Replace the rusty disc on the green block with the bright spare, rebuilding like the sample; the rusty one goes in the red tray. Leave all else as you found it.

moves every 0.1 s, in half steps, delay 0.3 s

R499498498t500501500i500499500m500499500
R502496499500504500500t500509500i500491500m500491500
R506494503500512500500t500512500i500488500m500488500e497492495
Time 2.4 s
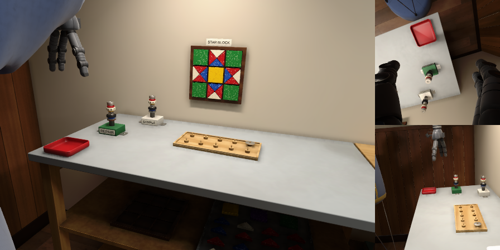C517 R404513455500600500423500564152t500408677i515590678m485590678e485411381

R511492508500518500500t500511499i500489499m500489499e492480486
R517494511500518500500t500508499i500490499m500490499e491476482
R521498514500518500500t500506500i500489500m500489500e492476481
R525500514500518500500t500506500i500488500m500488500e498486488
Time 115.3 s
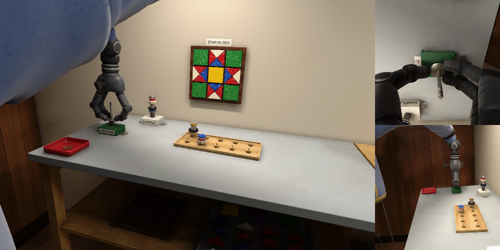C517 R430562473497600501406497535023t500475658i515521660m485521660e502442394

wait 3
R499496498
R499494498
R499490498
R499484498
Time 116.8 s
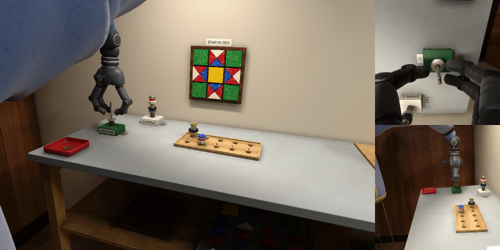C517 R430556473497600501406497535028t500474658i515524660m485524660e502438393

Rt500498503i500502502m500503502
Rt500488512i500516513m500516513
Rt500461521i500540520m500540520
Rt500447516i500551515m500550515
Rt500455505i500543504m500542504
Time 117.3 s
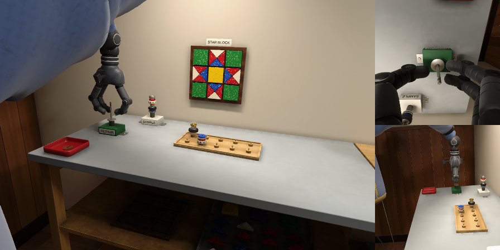C517 R430555473497600501406497535031t500472661i515526662m485526662e502438393

Rt500474498
Rt500487496i500514497m500515497
Rt500494498
Rm500505499
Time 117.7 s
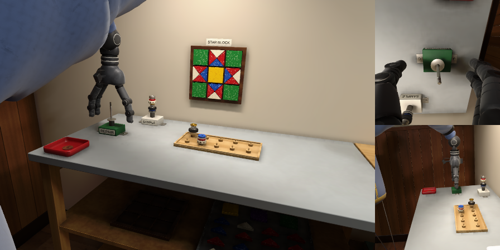C517 R430556473497600501406497535141t500417679i515581680m485580680e502438393

R499496498t500508500i500491500m500490500
R499494498t500512500i500488500m500487500
R499490498t500511500i500489500m500489500
R499486498t500509499i500489499m500489499
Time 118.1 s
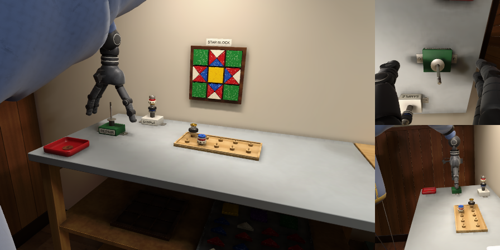C517 R430556473497600501406497535152t500409677i515590678m485590678e502438393

R499478498t500507500i500489500m500489500e494486497
R498468501t500506500i500489500m500489500e492480493
R498454501t500506500i500488500m500488500
R499440498t500507500i500488500m500488500
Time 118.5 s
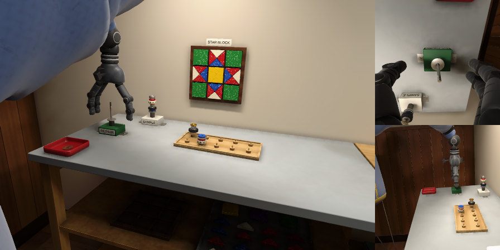C517 R430554473497600501406497535126t500424677i515572678m485572678e502437392

R499434498t500508500i500488500m500488500
R499436498t500508500i500488500m500488500
R505446497t500509500i500488500m500488500
R515456494t500509500i500488500m500488500e501474481
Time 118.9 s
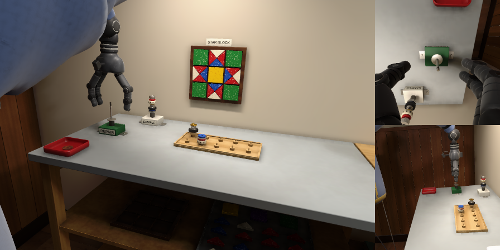C517 R430543473497600501406497535103t500432677i515558678m485558678e501432390

R532468487t500510500i500488500m500488500
R547476482t500509500i500488500m500488500
R559480479t500510500i500488500m500488500
R565488477t500511500i500495500m500495500
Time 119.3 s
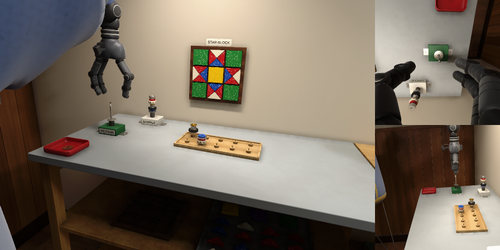C517 R433533472497600501406497535078t500443677i515543678m485543678e501425386

R564494475t500512500i500495500m500495500
R562498476t500512500i500496500m500496500e543494470
R563500478t500512500
R565500477t500503499i500496499m500496499
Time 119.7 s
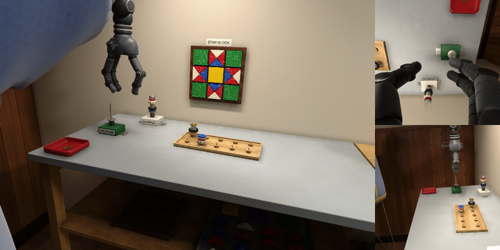C517 R446530468497600501406497535053t500456677i515532678m485532678e510423379

R562502476t500504500i500499500m500499500
R561504478t500503500
R561506478
R560508477e537502471
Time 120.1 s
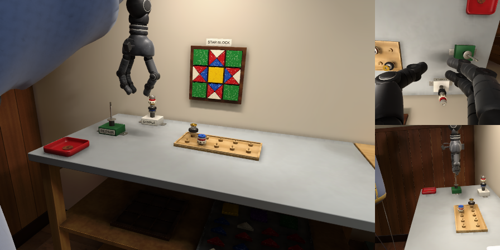C517 R459530463497600501406496535038t500467677i515527678m485527678e520422372

R560508477e536500469
R561508478
R561512478
R561512478
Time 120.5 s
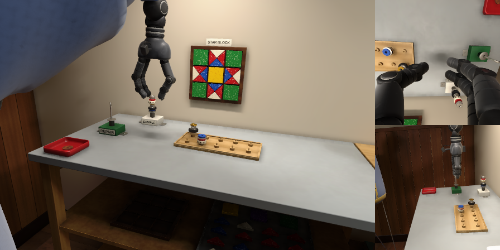C517 R473532459497600501406497535035t500470677i515528678m485528678e529422365

R561512478
R558514478e532508471
R560518477e530508472
R558520478
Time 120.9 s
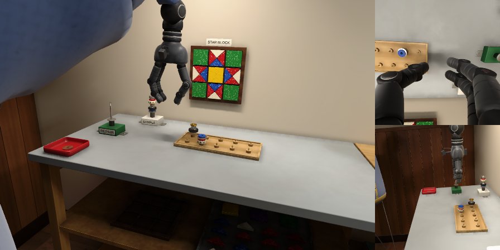C517 R487535454497600501406496535035t500470677i515528678m485528678e538424358

R557522479
R557524479
R555530480
R551536481
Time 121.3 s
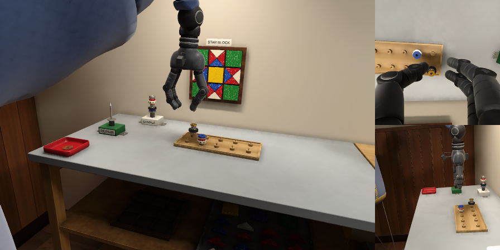C517 R500539449497600501406497535035t500470677i515528678m485528678e545425352

R540540485e521522489
R528540489
R512532493
R503524496
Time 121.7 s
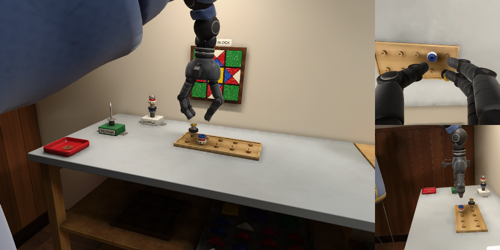C517 R512546446497600501406496535035t500470677i515528678m485528678e552430346

R497514499
hold
hold
R497498499
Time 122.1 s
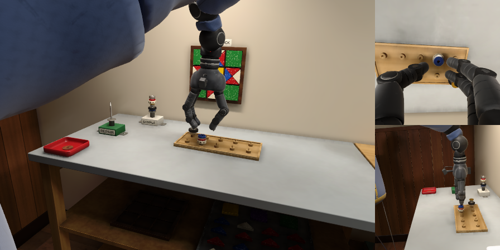C517 R515553444497600501406497535035t500470677i515528678m485528678e555433346

hold
hold
hold
R496496502
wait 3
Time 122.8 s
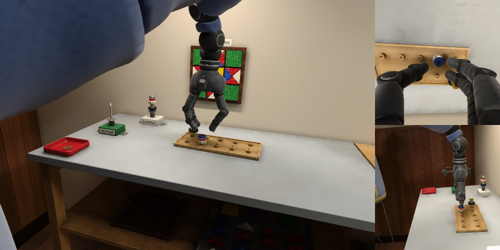C517 R515554444497600501406497535035t500470677i515528678m485528678e555434346

R497504499
R496512497
R496524497
R496530497
R496532497
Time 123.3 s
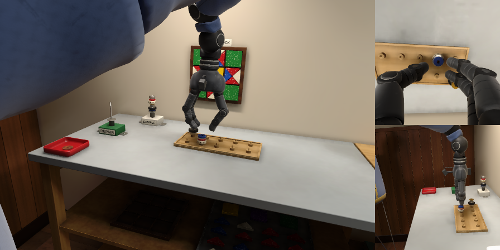C517 R515554445497600501406497535035t500470677i515528678m485528678e555434346

R497524499
R497516499
R497510499e500504504
Re497500504
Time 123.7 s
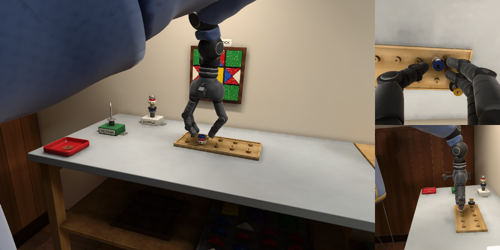C517 R515560444497600501406497535035t500470677i515528678m485528678e556438348

hold
hold
hold
Rt500505500i500496500m500496500
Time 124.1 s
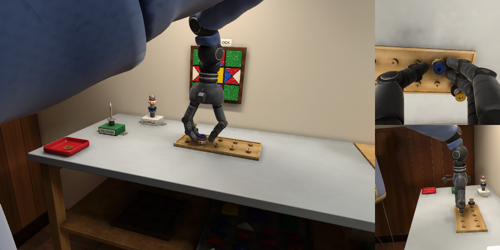C517 R515563444497600501406497535035t500470677i515528678m485528678e556439348

Rt500506500i500495500m500495500
Rt500506500i500495500m500495500
Rt500506500i500495500m500495500
Rt500503500i500495500m500495500
Rt500502499i500499499m500499499
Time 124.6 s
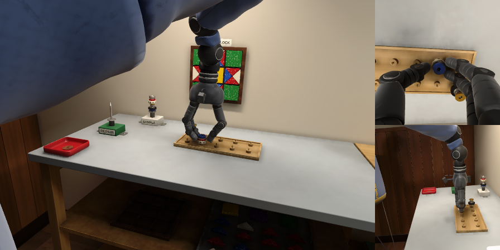C517 R515563444497600501406497535027t500475677i515524678m485524678e556439348

Rt500505498i500498499m500497499
Rt500507497i500497498m500497498
Rt500506498i500496499m500496499
R497494499
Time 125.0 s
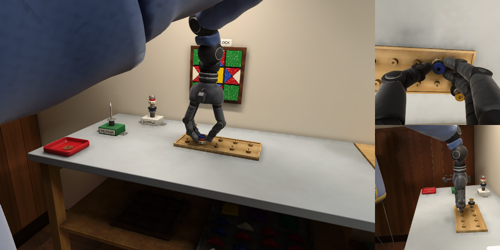C517 R515563444497600501406497535023t500477677i515522678m485522678e556439348

R497492499
R497488499
R498482501
R496472502
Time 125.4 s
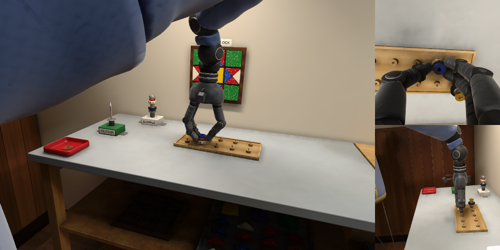C517 R515563444497600501406497535022t500478676i515522678m485522678e556439348

R494460501
R482448505
R467438511
R444434519
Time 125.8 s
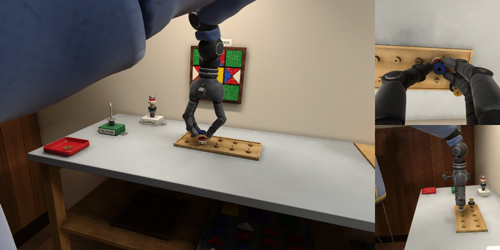C517 R514559444497600501406497535022t500478676i515522678m485522678e556437347

R426434526e454464529
R411440529e447466540
R406448532e447474545
R402456532e444482548
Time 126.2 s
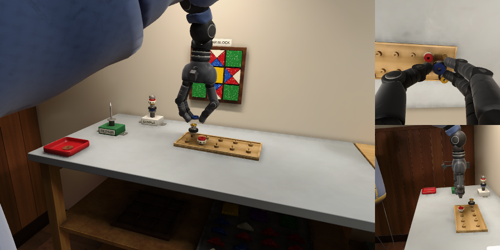C517 R506546447497600501406497535022t500478676i515522678m485522678e551431348

R401462535e442486549
R400468533
R396470535500500500500
R395476536
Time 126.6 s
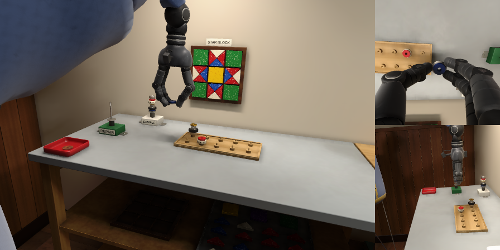C517 R486536454497600501406497535022t500478676i515522678m485522678e539424357

R395482536e431496553
R395486536e430498551
R394490534e428504552
R395498534e431510553
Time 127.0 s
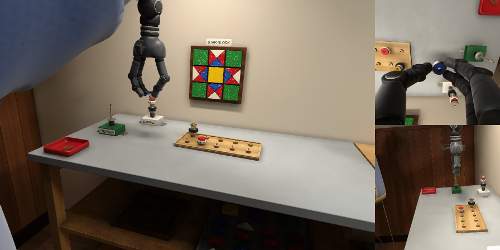C517 R465531461497600500406497535022t500478676i515522678m485522678e526422368

R400506533e432514550
R418516528
R434524522
R457528514
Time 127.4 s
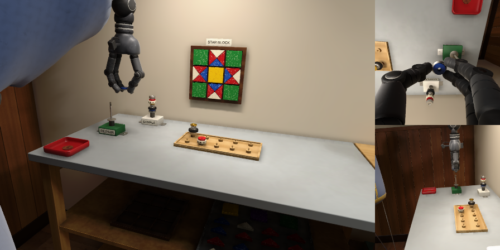C517 R443530469498600500406498535022t500478676i515522678m485522678e510421378

R478528505
R493522499
R499516498
R499508498
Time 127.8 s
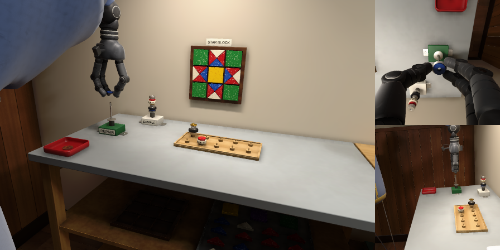C517 R431535473498600500406498535022t500478676i515522678m485522678e499426386

hold
hold
hold
hold
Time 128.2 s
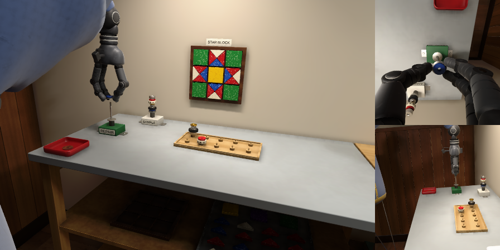C517 R430539473497600501406497535022t500478676i515522678m485522678e500428388

hold
R501498497
hold
hold
Rt500504499i500495499m500495499
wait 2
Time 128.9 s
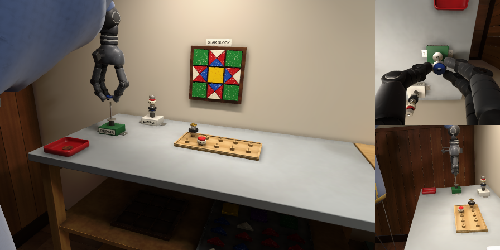C517 R431539473497600501406497535022t500478676i515522678m485522678e500428388

R499504498
R500512500
R500516500
R497514499
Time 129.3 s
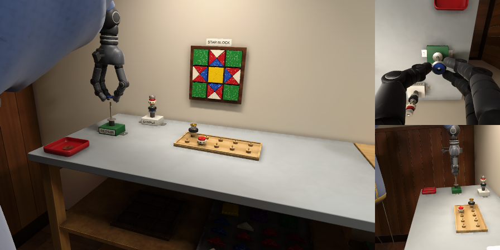C517 R431539473497600501406497535022t500478677i515521678m485522678e500428388

R497512499
R499512498
R499516498
R499522498e501512506
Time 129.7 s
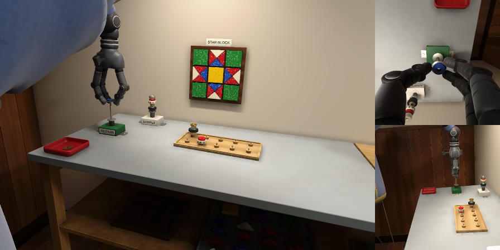C517 R431542473497600501406497535022t500478677i515521678m485522678e501430389

R499536498
R499544498
R499546498
R499540498
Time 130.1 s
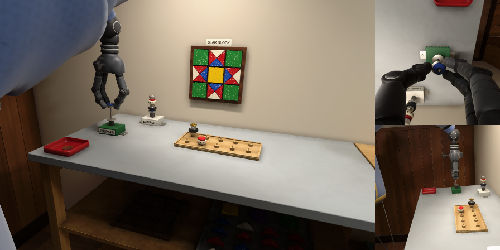C517 R431547473497600501406497535021t500478677i515521678m485522678e501432390

R499526498
R499518498
R499510498
R499506498
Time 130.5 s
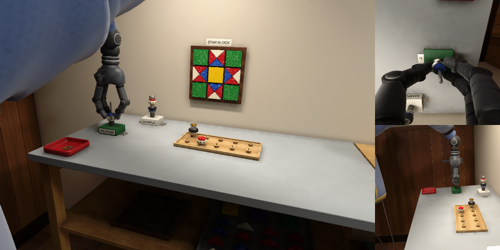C517 R431556473497600501406497535021t500478677i515521678m485522678e502438392

R499502498
hold
hold
Rt500502499i500498499m500498499
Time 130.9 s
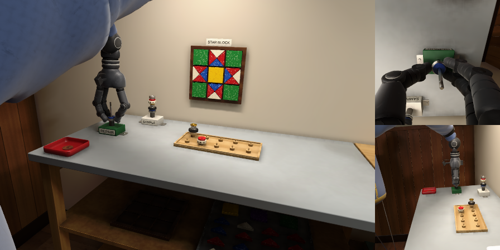C517 R431558473497600501406497535021t500478677i515521678m485522678e503440393

Rt500500499i500499500m500499500
Rt500498500i500502500m500502500
Rt500497500i500503500m500503500
Rt500496500i500504500m500504500
Rt500493500i500507500m500507500
Ri500505500m500505500
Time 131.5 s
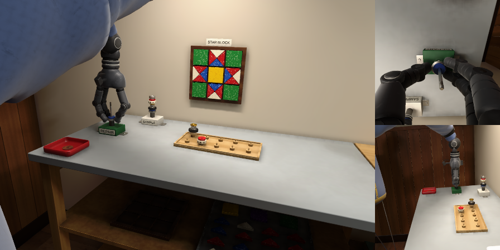C517 R431558473497600501406497535024t500476677i515523678m485523678e503440393

hold
Rt500499500
hold
hold
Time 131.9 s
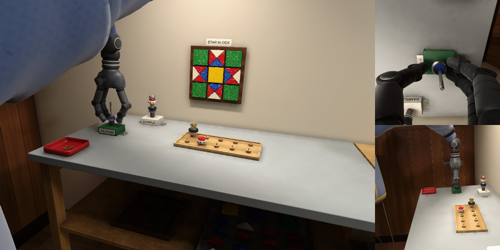C517 R431559473497600501406497535038t500469677i515529678m485529678e503440393

hold
R497496499
R497494499
R499490498
R499486498
R499478498e497486495
R499468498
R499452498
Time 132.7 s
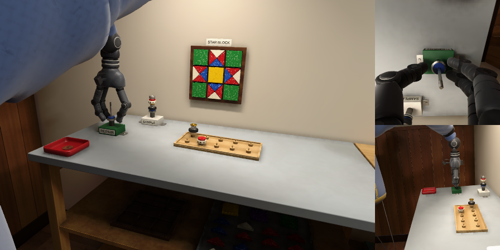C517 R431558473497600501406497535038t500469677i515529678m485530678e503439393

R500438500
R498430501
R498432501
R504440498e492466481
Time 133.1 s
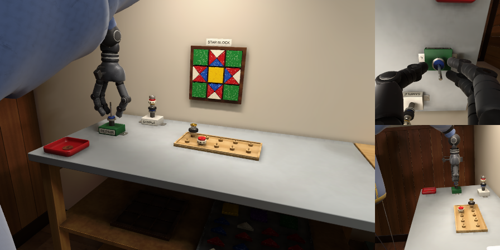C517 R431551473497600501406497535038t500469677i515529678m485530678e502435391

R514452497
R533464494
R554474491
R577482488
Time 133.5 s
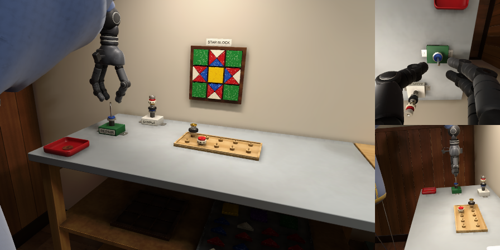C517 R431538473497600501406497535038t500469677i515529678m485530678e500428387

R596488485
R604496483e561494461
R607504483e560496459
R607510483
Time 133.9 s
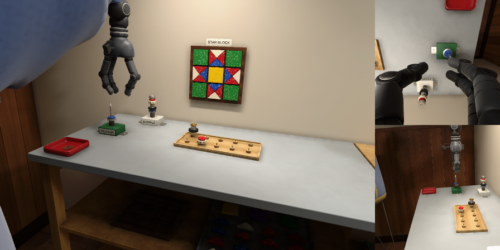C517 R442532471497600501406497535038t500469677i515529678m485530678e507424382

R607514483
R605518484
R605522484e553514467
R602530484e549516469
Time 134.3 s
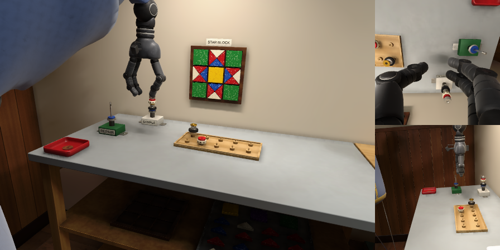C517 R465533468497600501406497535038t500469677i515529678m485530678e521423373

R598534484e547520473
R590540486e545526478
R580544489e539530484
R559546491e531530490
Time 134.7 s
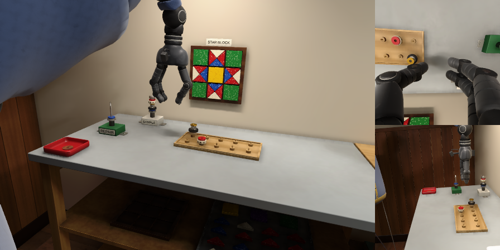C517 R488538465497600501406497535038t500469677i515529678m485530678e533426365

R536544494
R517534498
R504524498
R497514499
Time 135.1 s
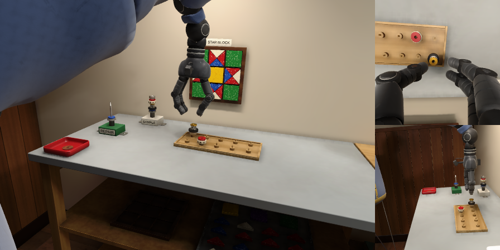C517 R506548463497600501406497535038t500469677i515529678m485530678e541431361

hold
R497500499
hold
hold
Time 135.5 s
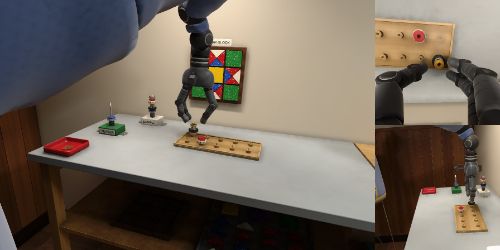C517 R508554462497600501406497535038t500469677i515529678m485530678e543435361

hold
hold
R496498500
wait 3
R497504499
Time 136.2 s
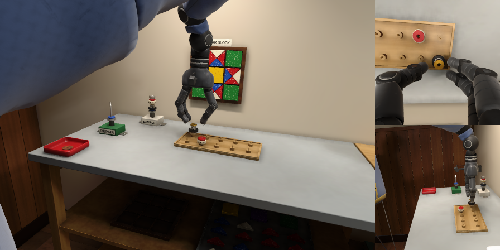C517 R508554462497600501406497535038t500469677i515529678m485530678e543435362

R497512499
R497524499
R496530500
R496530500
R497526499
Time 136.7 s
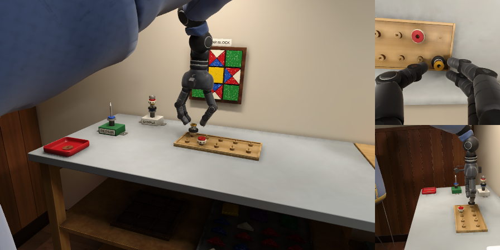C517 R508556462497600501406497535038t500469677i515529678m485530678e543436362

R497516499
R498508501e500506504
R498502501
R497500499
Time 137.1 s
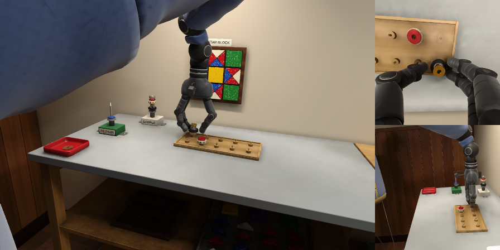C517 R508563462497600500406497535038t500469677i515529678m485530678e545440364

hold
hold
Rt500504500i500495500m500495500
Rt500505500m500494500
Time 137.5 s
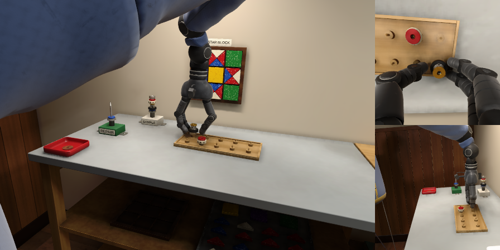C517 R508564462497600501406497535038t500469677i515529678m485530678e545440364

Rt500505500i500495500m500494500
Rt500505500i500495500m500494500
Rt500501500i500495500m500499500
Rt500502499i500499499m500498499
Rt500505498i500497498m500496498
